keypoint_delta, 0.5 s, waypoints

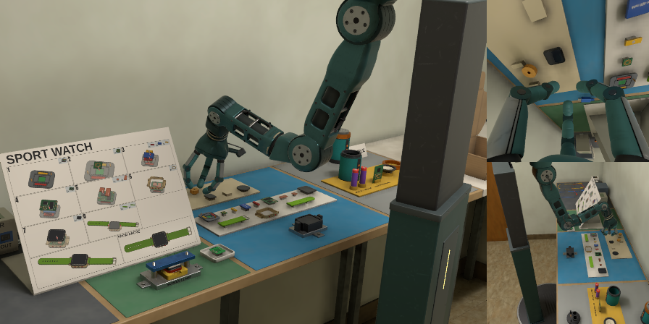R -95 632 1650, -29 95 -10, -8 -12 -99, 33, tips 0 -25 152, 21 12 152, -22 13 152. Base. Camera 694, 1 32 95, 100 -5 0

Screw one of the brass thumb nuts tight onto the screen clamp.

R454498552531506510591518522t500500500i501500500m500500500
